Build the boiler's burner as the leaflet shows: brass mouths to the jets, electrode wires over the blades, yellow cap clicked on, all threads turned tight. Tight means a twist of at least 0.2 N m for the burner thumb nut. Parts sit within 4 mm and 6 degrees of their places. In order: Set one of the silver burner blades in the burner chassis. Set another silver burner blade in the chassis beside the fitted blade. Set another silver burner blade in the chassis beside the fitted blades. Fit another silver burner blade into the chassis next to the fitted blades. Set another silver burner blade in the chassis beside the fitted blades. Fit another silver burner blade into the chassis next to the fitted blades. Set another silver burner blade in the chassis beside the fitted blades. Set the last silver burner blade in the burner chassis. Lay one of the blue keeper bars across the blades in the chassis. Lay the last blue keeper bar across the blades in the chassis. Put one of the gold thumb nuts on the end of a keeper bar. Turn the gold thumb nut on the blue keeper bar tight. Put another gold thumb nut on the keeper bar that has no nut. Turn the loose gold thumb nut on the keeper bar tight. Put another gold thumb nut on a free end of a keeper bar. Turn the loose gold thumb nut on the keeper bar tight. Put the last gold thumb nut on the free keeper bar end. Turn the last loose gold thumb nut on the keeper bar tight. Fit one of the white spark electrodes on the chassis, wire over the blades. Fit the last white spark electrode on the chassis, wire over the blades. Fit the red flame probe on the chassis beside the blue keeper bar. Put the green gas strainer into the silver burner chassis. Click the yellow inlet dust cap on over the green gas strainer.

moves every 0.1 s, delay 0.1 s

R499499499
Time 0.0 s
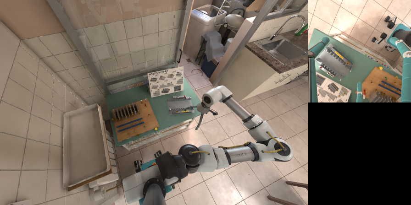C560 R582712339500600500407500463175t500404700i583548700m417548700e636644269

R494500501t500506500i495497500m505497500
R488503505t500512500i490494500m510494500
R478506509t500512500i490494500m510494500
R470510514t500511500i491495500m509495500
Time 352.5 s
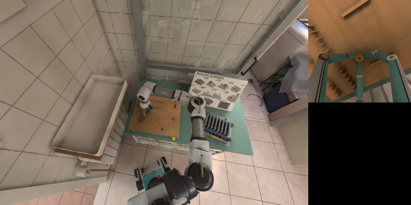C560 R482738362499600500407499464019t500484698i513508699m486508699e567661335

R506445498
R520442498501499500500
R543452497500497499500
R564470497500495499500
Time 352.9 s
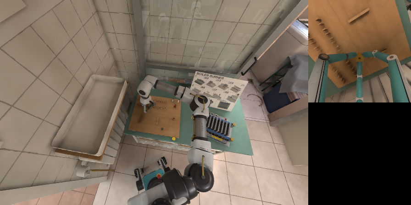C560 R486721362499600500407499463019t500484698i513508699m486508699e570654335

R577485497499494500500e567495476
R580494496500493500500
R580497496500492500500
R580498496500492499500
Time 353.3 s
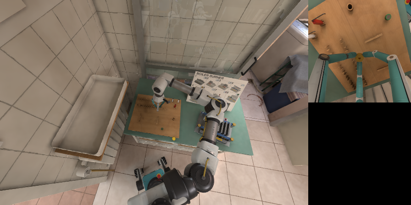C560 R511716362499600500410499456019t500484698i513508699m486508699e590651328

R580499496499492499500t500514496i479489491
R580499496499491499500
R580499496500491499500
R580498496500490499500
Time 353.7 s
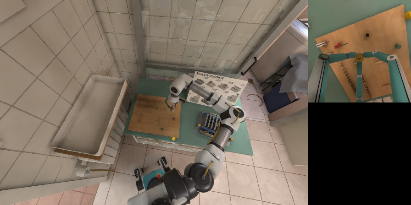C560 R542716361499600500416499446019t500484699i513508699m486507699e615653310

R580499496500491499500i480489492m521490492
R580498496500491499500
R581499496500492499500
R581498496500492499500
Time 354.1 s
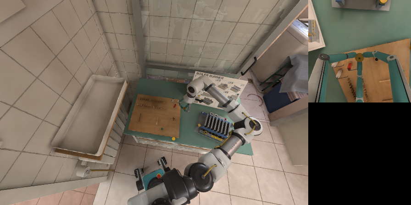C560 R566716360499600500421500438019t500484698i513508699m486508699e626654298

R581499496500492500500
R578503497500493500500
R573512497500494499500
R559520497500496499500
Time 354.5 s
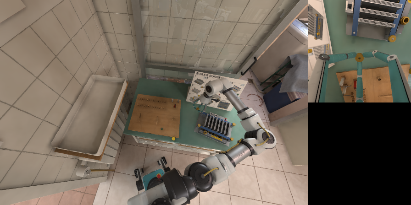C560 R594717359499600500427499431019t500484698i513508699m486508699e635654282

R538527497500497499500
R519524498e504504492
R506515498
hold
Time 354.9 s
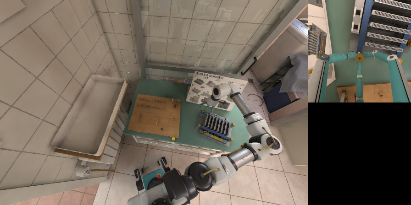C560 R607725358500600499430499429019t500484698i513508699m486508699e638654275

hold
hold
R499498499
hold
R498498500
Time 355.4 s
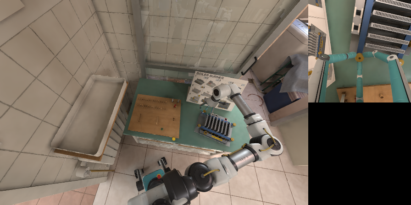C560 R607725358500600500430500429019t500484698i513508699m486508699e638654274

R498498500
hold
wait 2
R499500499501500500500
R499502498
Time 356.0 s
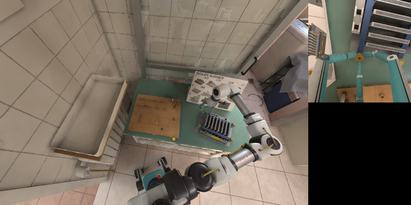C560 R607725358500600500429500429019t500484698i513508699m486508699e638654274

R499503498
R499503498
R499504499
R500505499
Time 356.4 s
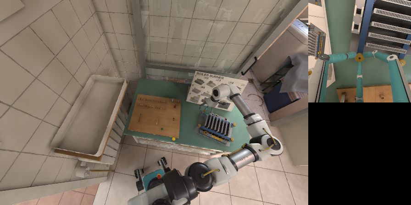C560 R607727358500600500430500429019t500484698i513508699m486508699e638654274

hold
hold
Rt500513496i479488491m521488491
hold
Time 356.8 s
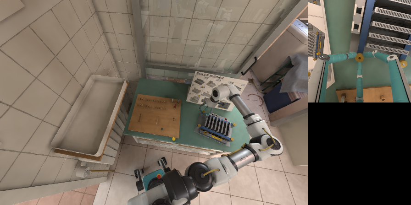C560 R607728358500600500430500429019t500484698i513508699m486508699e638654274

R499499499
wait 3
R499499498
hold
hold
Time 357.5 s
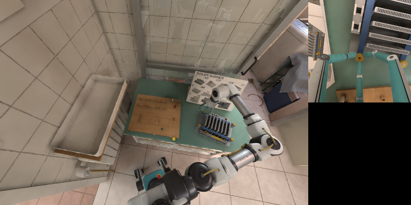C560 R607729358500600500430500429019t500484699i513508699m486508699e638654274

hold
R500501499
R500503499500502500500
R500503499500508500500
R499502499500517500500
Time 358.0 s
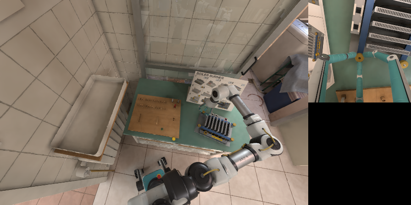C560 R607730358500600500429500430019t500484699i513508699m486508699e638654274

R499500499500533500500
R499499499500548500500
R500498499500558500500
R500498499500562500500
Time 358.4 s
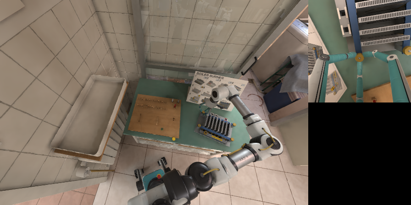C560 R607730358500600500407500464019t500484699i514507699m487508699e638654274

R500498499500563500500
R499498499500559499500t500512496i478490491
R499499499500542499500
hold
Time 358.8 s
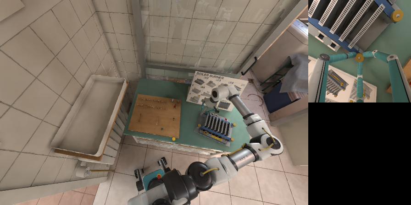C560 R607730358500600500406500535019t500484699i514508699m487508699e638653274

R500498499
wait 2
Rt500506498i489495496m510494496
Rt500499500i499500500m500500501
Ri501500500m499500500
Rt500498500i501501500m499501500
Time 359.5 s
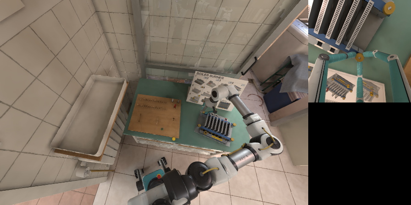C560 R607730358500600500411500545022t500483699i515509699m486509699e638653274

Rt500498500i501501500m498501500
R499499499t500498500m498501500
Rt500499500i501501500
hold
R499497499
R499493498t500499500i501501500m499500500
R499489499t500498501m498500500
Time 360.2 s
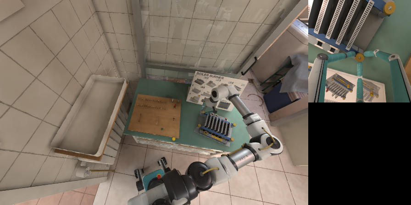C560 R607730358500600500411501545027t500480699i517510699m483510699e638653274

R499486499i501501500
R499487499i501500500
hold
hold
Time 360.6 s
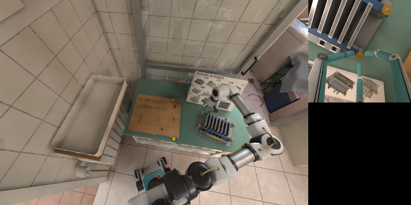C560 R607727359500600500411500545030t500478700i518511699m482510699e638653274

hold
hold
R500498499500486501500t500506500i495497500m504498500
R500498498500470501500t500511500i491495500m509495500
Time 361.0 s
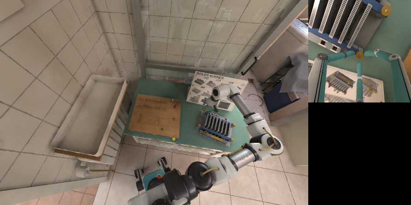C560 R607726358500600500410500545030t500479700i519511699m482510699e638653274

R500499498500452500500t500504499i496498499m504498499
R499499498500440500500t500509497i489494496m511494496
R499499499500432500500t500503500i497498500m502499500
R499498499500429500500t500502500i497498500m502499500
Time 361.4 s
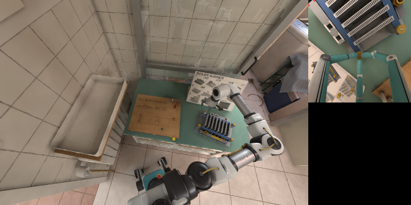C560 R607726358500600500401500489007t500489698i508505697m492505697e638653274

R499498499500428500500t500506498i492495498m508495498
R499498499500428500500t500499501i502501501m498501501
R499499499500428500500t500504499i496498499m504498499
R499499499500428500500t500497502i504502502m497502502e500503501
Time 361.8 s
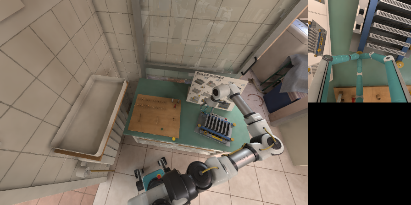C560 R607726358500600500443500418003t500491698i506503698m493504698e638652274

R499499499500428500500
R500498498500428500500
R500498499500428501500
R500498498500428501500i500501500
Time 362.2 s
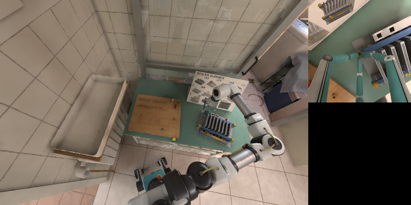C560 R608725357500600500524499403007t500490700i509505699m492505699e638652274

R499499499500428501500
R499499499500428500500
R499498499500428500500
R499498498500428500500
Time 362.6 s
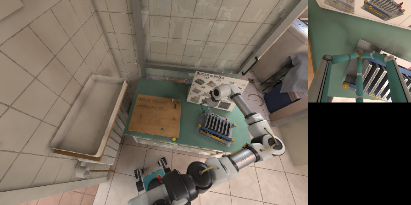C560 R607726358500600500589500455008t500490700i509505699m491505699e638652274

R499498498500428500500e501503501
R499499499500428501500
R500499499500428501500
R500499499500428500500
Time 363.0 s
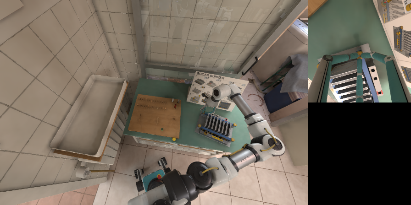C560 R607725358500600500593500538008t500490700i509505699m491505699e638652273

R500498499500428500500
R499498498500430500500
R499499499500438500500
R499499499500449500500
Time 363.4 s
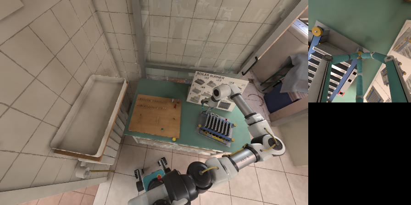C560 R608726358500600500533500594008t500490700i509505699m491505699e638652273

R499502499500468500500
R499505499500487500500
R499505498500510500500
R500502499500529500500
